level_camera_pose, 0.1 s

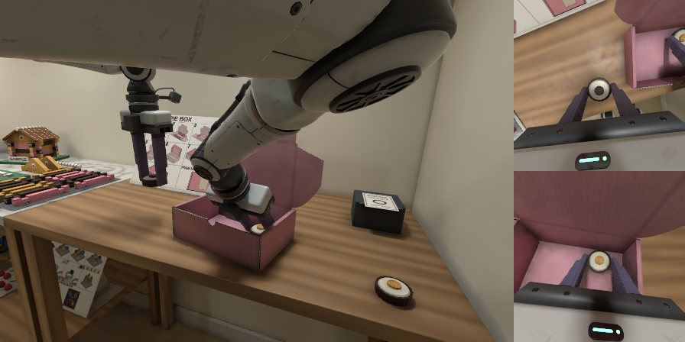R 19 277 549, 33 76 55, 86 0 -51, 56. L -255 178 607, 3 100 6, 86 0 -51, 57. Base. Camera 301, 1 24 97, 100 -4 0
R505569387533576555586500449056 L436545402503600506586500449057 B500500500

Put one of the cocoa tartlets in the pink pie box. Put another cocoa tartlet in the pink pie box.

R505569387533576555586500449071 L436545402503600506586500449053
